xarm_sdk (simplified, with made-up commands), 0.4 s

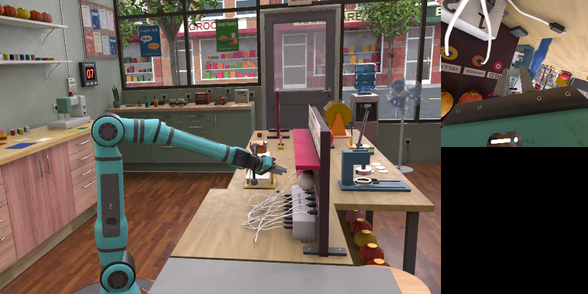R 712 375 125, 77 51 -40, -64 58 -51, 22. Camera 837 -1277 611, -23 95 -22, 97 23 -4
arm.set_servo_cartesian([711.8, 374.9, 124.6, -128.0, 50.0, -87.4])
arm.set_gripper_position(171)

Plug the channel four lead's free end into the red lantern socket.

arm.set_servo_cartesian([694.8, 386.6, 92.0, -145.2, 54.0, -83.5])
